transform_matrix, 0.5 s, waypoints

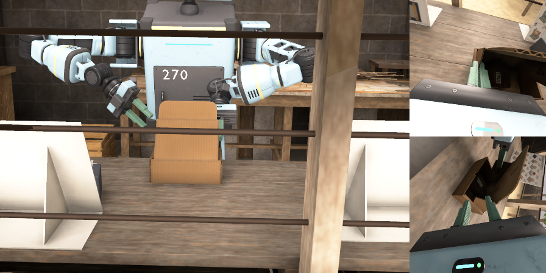R 441 -123 158, 30 74 -61, 31 52 79, 34. L 490 104 120, 86 -2 -51, -4 -100 -2, 2. Base. Camera 1903 64 491, -97 0 -26, 0 100 1
right matrix: -0.902 0.311 0.300 0.441 0.426 0.525 0.737 -0.123 0.072 0.792 -0.606 0.158; gripper: 0.034
left matrix: 0.505 -0.037 0.862 0.490 -0.037 -0.999 -0.021 0.104 0.862 -0.021 -0.506 0.120; gripper: 0.002
base: 0.000 0.000 0.000

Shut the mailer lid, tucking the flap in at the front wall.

right matrix: -0.851 0.504 0.149 0.446 0.313 0.259 0.914 -0.123 0.422 0.824 -0.378 0.170
left matrix: 0.528 -0.039 0.848 0.491 -0.040 -0.999 -0.020 0.105 0.848 -0.024 -0.529 0.117; gripper: 0.000
